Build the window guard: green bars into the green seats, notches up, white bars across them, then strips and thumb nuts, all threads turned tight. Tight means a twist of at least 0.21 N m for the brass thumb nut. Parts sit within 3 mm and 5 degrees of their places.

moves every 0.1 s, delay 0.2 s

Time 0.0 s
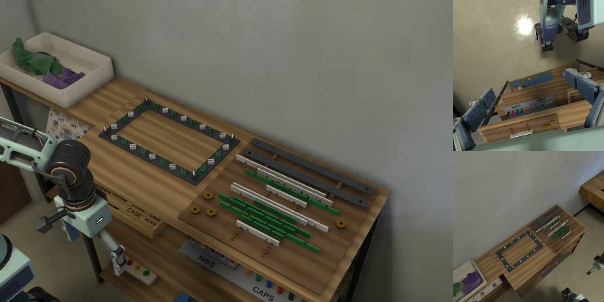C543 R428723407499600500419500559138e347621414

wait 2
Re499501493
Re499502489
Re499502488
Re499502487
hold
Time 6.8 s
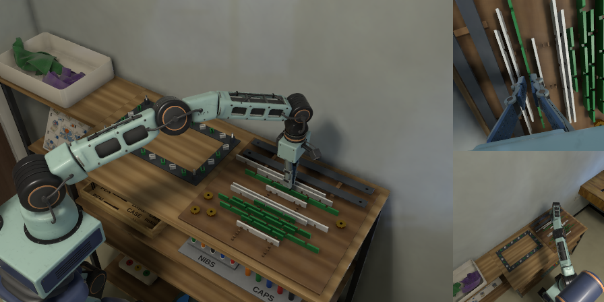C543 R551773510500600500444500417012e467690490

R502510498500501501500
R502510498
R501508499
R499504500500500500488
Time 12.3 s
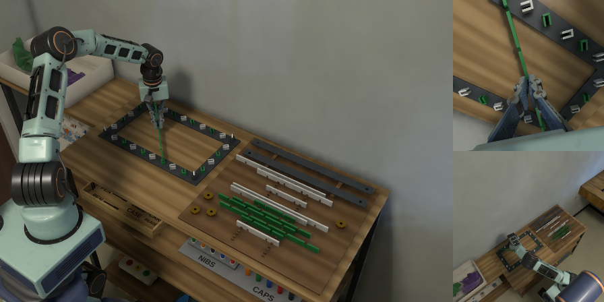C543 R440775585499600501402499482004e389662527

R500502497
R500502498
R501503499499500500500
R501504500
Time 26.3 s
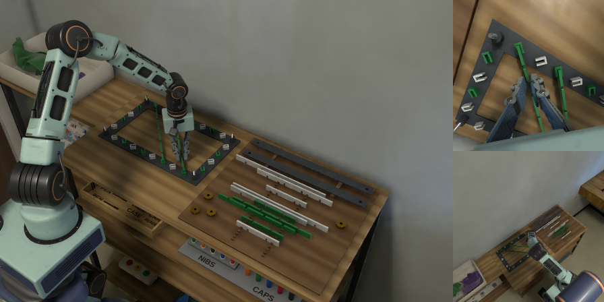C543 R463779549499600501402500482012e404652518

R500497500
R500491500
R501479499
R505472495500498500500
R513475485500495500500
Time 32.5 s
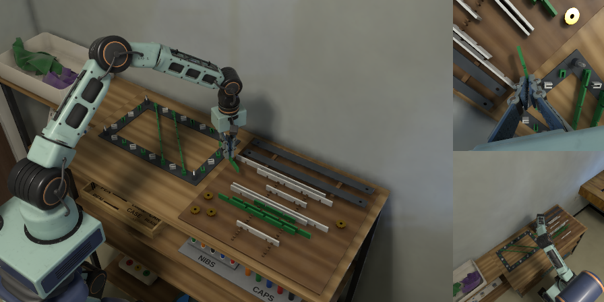C543 R501768544498600502408499461004e427661515

R482500547501511500500
R485501538501509500500
R491506524501506501500e495514511
R496512510e498511507
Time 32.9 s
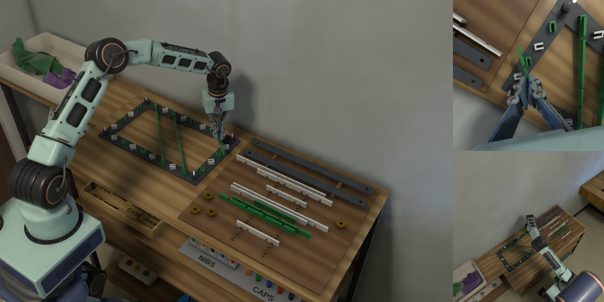C543 R493768566499600502403499478004e423668522

R500513503501501500500
R500511500
R500505499
hold
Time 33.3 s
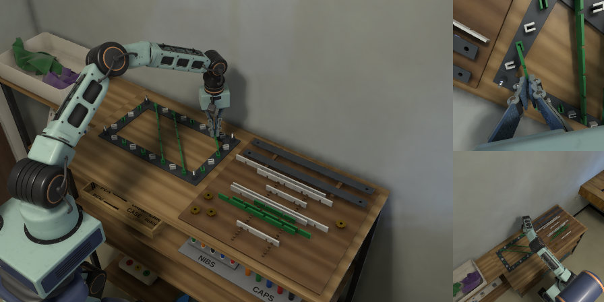C543 R492773570498600503402499482004e423671525

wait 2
R500500500
R500502500499500500500
R500505501
R501506501
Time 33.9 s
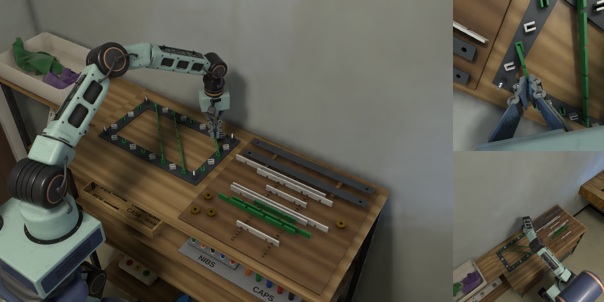C543 R491774570498600503402499482004e423672525

R500505500500500501500
R500503499501500501500
R501503498
R501502497
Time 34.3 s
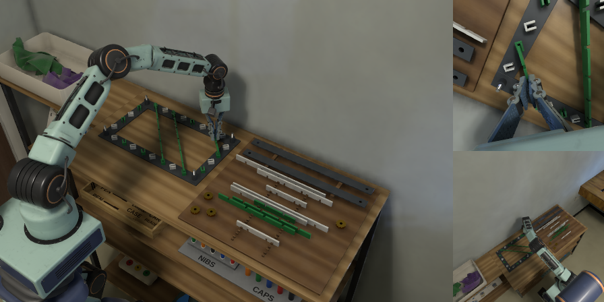C543 R492776570498600502402498482004e424673525

R500503498499500499500
R500504500498500499500
R500505501497500500500
R500505501498500500500
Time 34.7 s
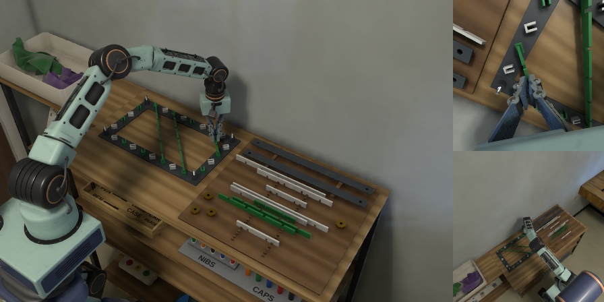C543 R492777570498600502402499482004e424674525

R500505501498500499500
R500504501
R500504501
hold
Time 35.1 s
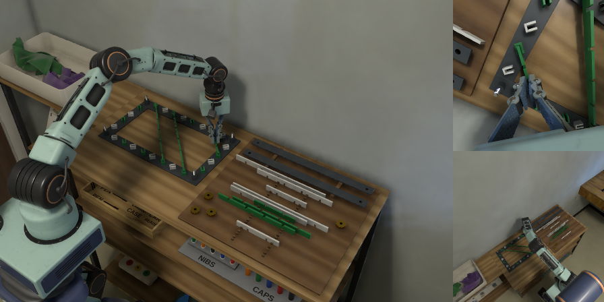C543 R492779570499600499402499482004e424676526

R500500500
R500501500500500500500
hold
hold
hold
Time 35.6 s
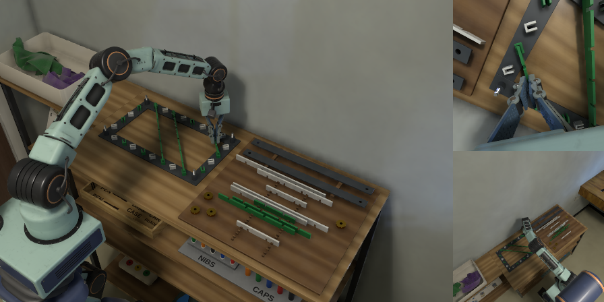C543 R492779570499600499402499482004e424676526

hold
R500501500500500500510
R500501500501500501506
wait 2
R500501500500500500500
hold
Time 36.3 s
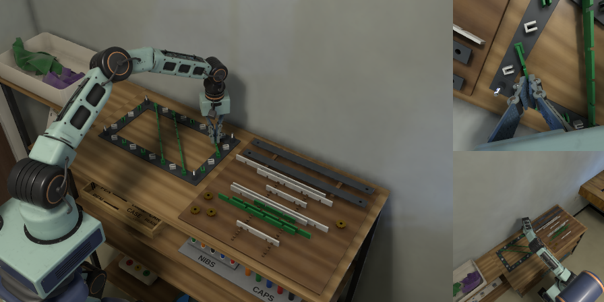C543 R492779570498600500402498482010e424676526

hold
R500496500
R500491500
R501482498500499500500
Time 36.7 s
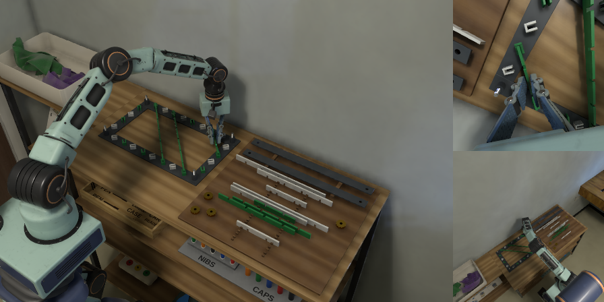C543 R492779570498600500402498482012e424676526

R503475495
R511478483500496500500
R520489470500493500500
R527497461500491500500
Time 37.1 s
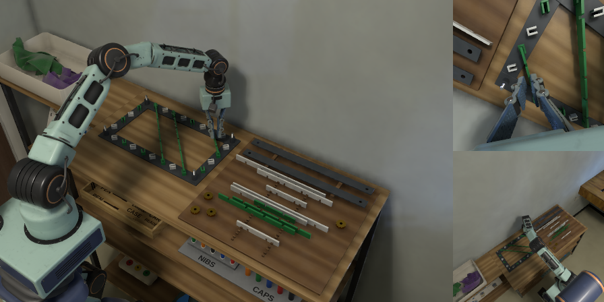C543 R494770567498600500402498479012e424670523

R529500455500490500500e517492485
R530500453500490500500e518493484
R530500455500490500500e520495483
R531500455500490500500e521496482
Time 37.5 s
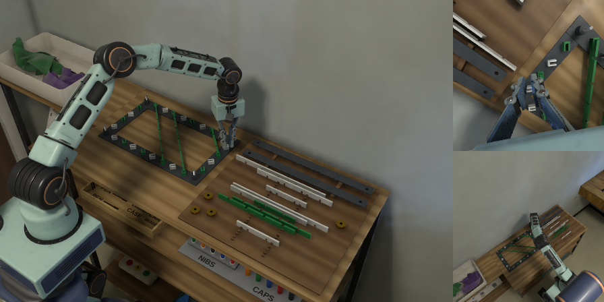C543 R506769548498600500406498465012e432666516

R531501453500490500500e522498481
R531501453500489500500
R530501453500489500500
R530501454500490499500
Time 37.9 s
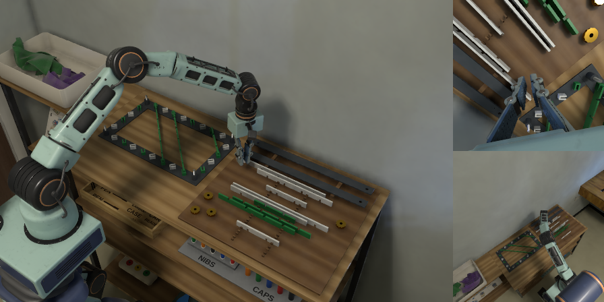C543 R519769528498600500413498451012e441665508

R530500455500490499500
R530500454500489500500
R531501453500489500500e523510478
R530501455500490499500
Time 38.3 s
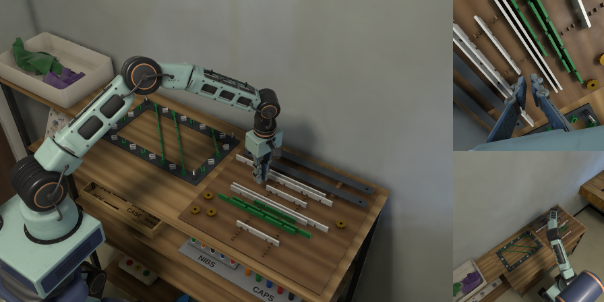C543 R532769507498600501422499437012e452667497

R530500454500490499500
R530500453500490500500
R529501454500490500500
R529501456500490499500
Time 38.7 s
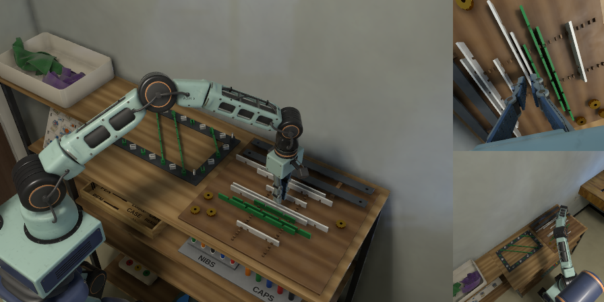C543 R544770487498600501433499426012e462672485

R526501460500491499500
R519504472500493500500
R511508484500496500500
R505510494
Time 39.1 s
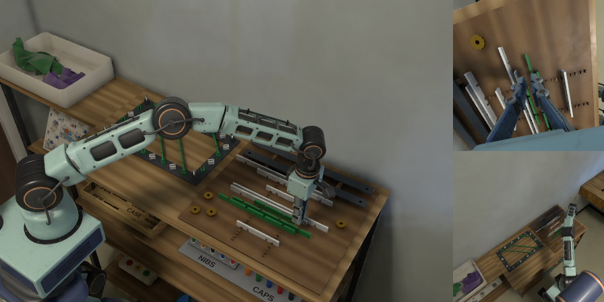C543 R555770470497600501443499418012e471682472

R501510499
R500507500
hold
hold
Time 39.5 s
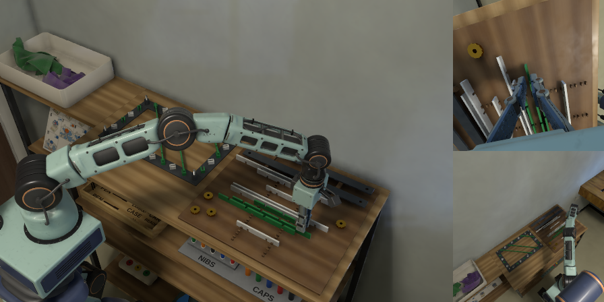C543 R556774468498600501445499417012e472685471

R500502500500500499500
R500504500
R500506500499501499500
R499508500
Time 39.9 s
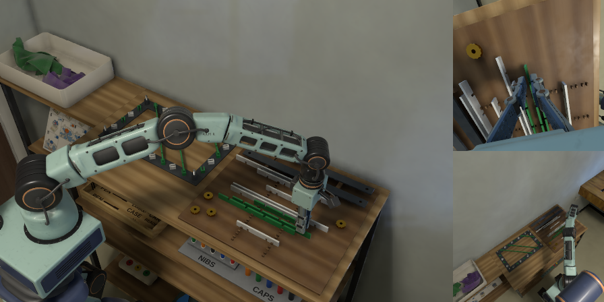C543 R556775468499600501444500417012e472684471

R499508500
R500505500500500500488e500504503
R500503500
R500502500
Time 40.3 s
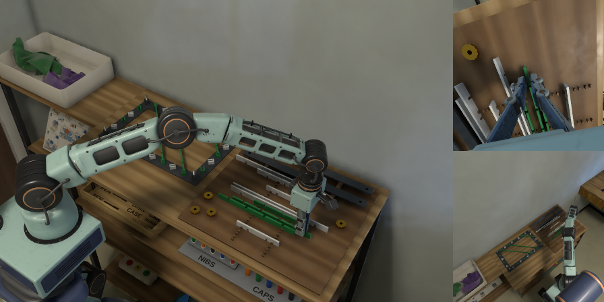C543 R556778468499600500444499417010e472685473

hold
hold
R502501498
R505501497
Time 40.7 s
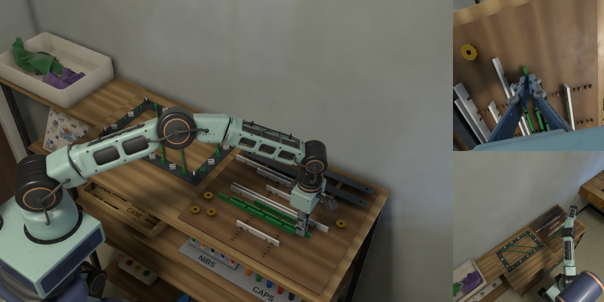C543 R556778468499600500444499417004e472685473

R508501495
R509501494
R507501495
R505501496
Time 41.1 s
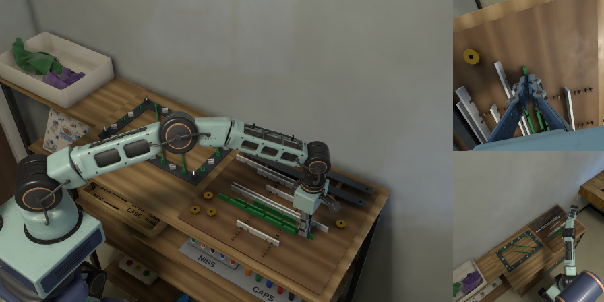C543 R559778467499600499444499417004e473689470

R503501497
hold
hold
hold
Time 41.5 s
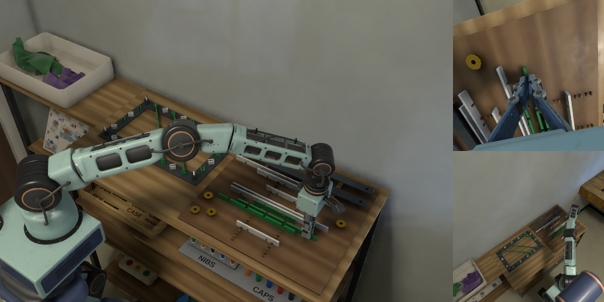C543 R560778465499600500444499417004e474692468

R501501500500500500510
R501501500500500500506
R500501500
hold
R500497500
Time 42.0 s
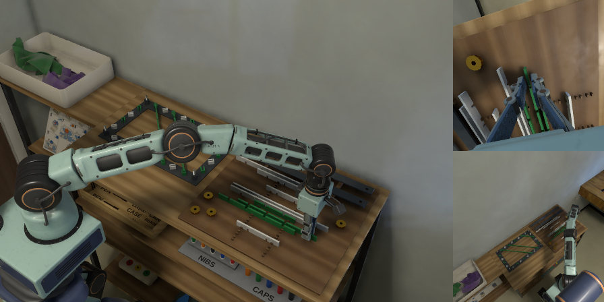C543 R560779465499600500444499417012e475692468

R500493500
R499486500
R497477502
R491476506
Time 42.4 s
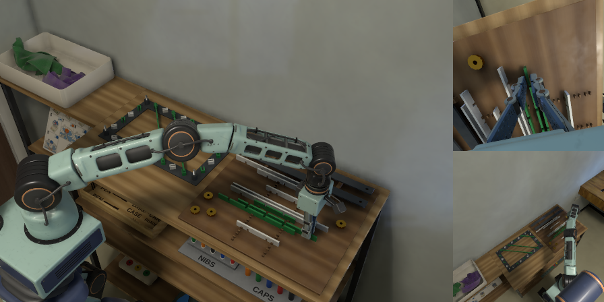C543 R560776465499600500444499417012e474690468

R479484513
R468492519
R460496524e471458530
R456499525
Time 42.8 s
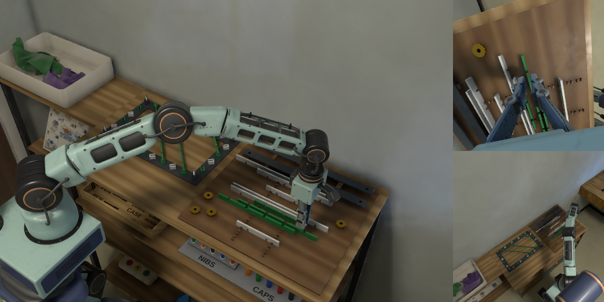C543 R552768471499600500444500417012e467675475

R455500526
R454500526
R454500527
R455501526e470477517
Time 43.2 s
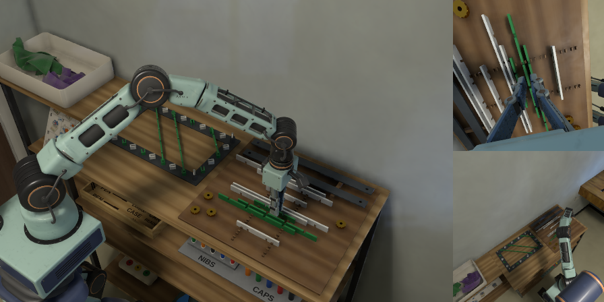C543 R532768482500600500444500417012e453659485

R455501527e469479516
R458500525e472482511
R461500523e474484508
R470502517e482490507
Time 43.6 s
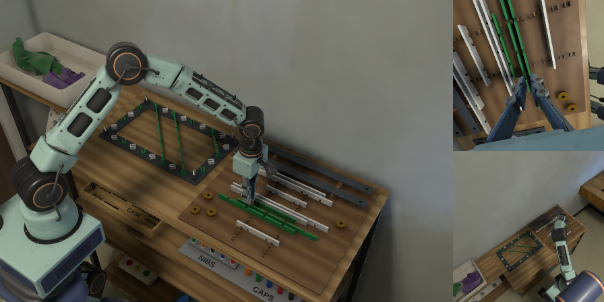C543 R513768494500600500444500417012e440649492

R483507510
R494510504
R498511502
R500508500
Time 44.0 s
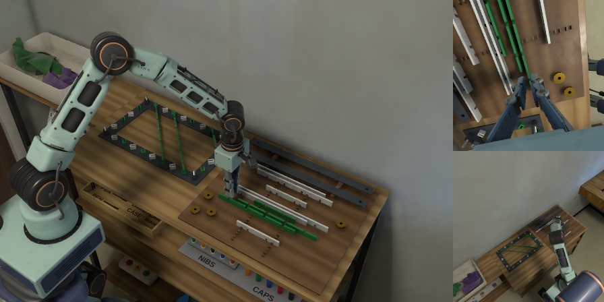C543 R505771499499600499444499417012e435647494

hold
hold
hold
R500503500
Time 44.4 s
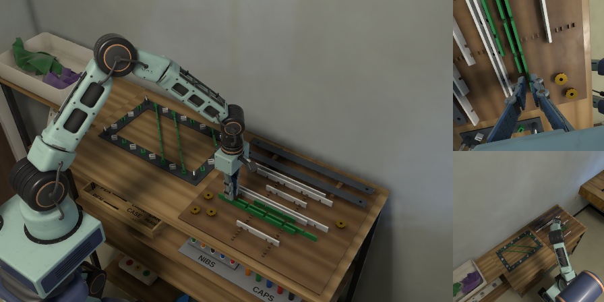C543 R505773499499600500444499417012e436648494

R500506500
R500509500
R499510499
R499510499
R500508500500500500488
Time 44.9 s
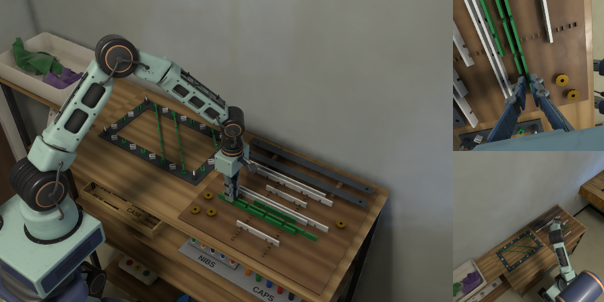C543 R505775499499600500444499417012e438650495

R501505500
R500502500
hold
hold
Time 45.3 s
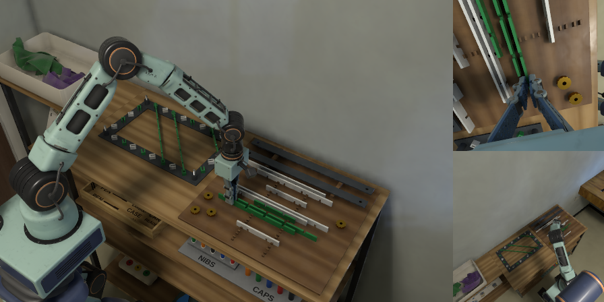C543 R504778499499600500444499417005e439651495

R500496500
R500490500
R501480500
R499474503
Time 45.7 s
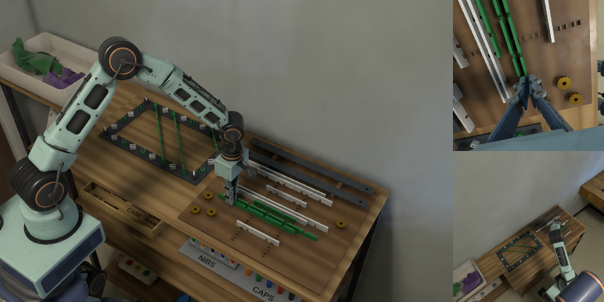C543 R504777499498600500444499417004e438650494

R495478512500503500500e485492504
R491486524500506499500
R487495536500509499500
R483498545500511500500
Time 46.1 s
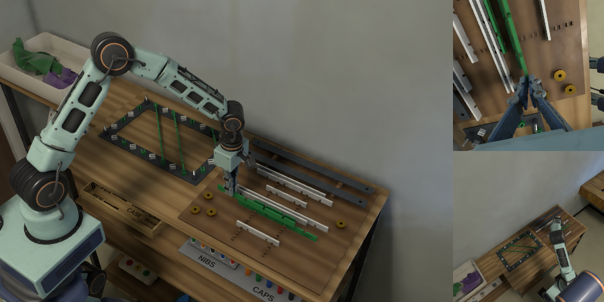C543 R503768502498600500441499419004e433646496

R481500550500512500500
R482500550500511499500
R481500550501512499500e482509523
R481499549501512500500
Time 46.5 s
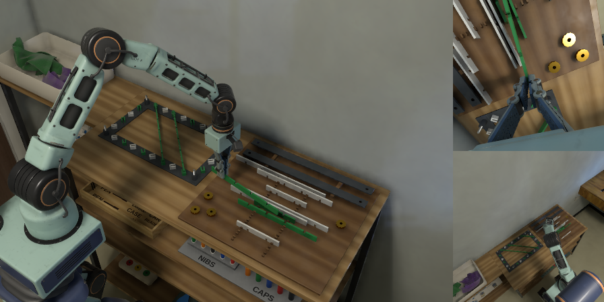C543 R496768522499600500428499430004e426648504

R481499550500512500500
R482499550500512500500
R481500550501513500500
R481500550501513500500
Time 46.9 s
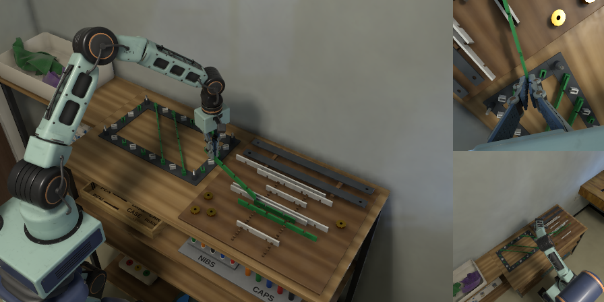C543 R488768544499600500417499445004e419654514

R481499550500512500500e485519521
R480500550500512500500
R481500550501512499500
R481499549501512499500
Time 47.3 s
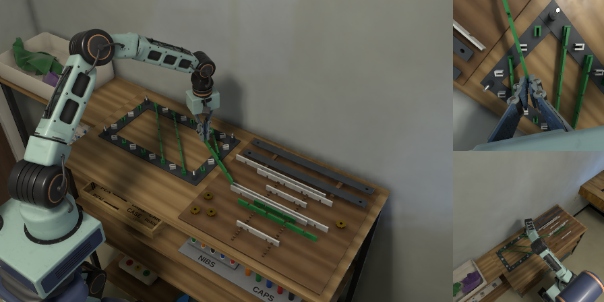C543 R481768566498600501408499462004e414662523

R484499542500511500500
R487501533500509500500
R493507520501505500500
R497512508
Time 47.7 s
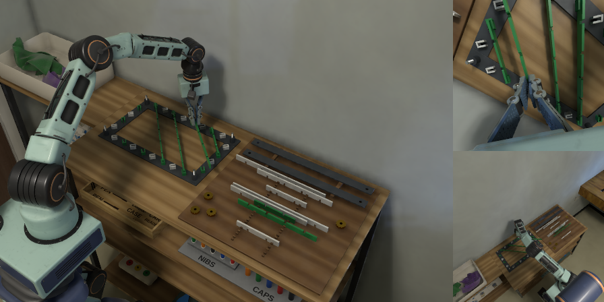C543 R473768586499600501402499479004e412671529

R500513501
R500510500
hold
R500500499499500500500
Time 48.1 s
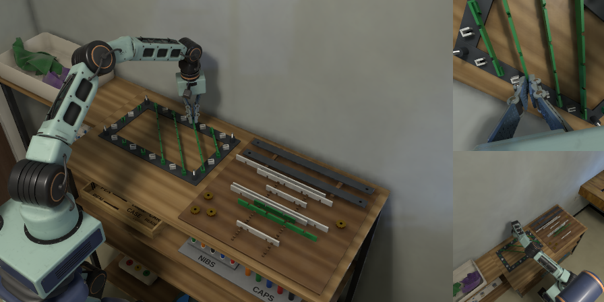C543 R472773589499600502402500481004e412674530

hold
hold
R500500500
R501502500500501500500
